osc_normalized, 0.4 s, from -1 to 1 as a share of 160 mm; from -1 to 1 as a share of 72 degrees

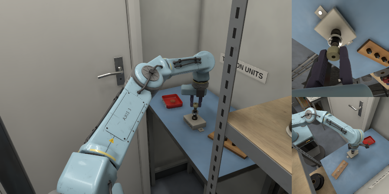R 604 443 107, 0 0 -100, 88 -48 0, 23. Camera 126 -249 609, 28 83 -49, 94 -35 -5

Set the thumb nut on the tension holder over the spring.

[-0.039, -0.031, -0.001, -0.003, 0.004, -0.576, 1.00]
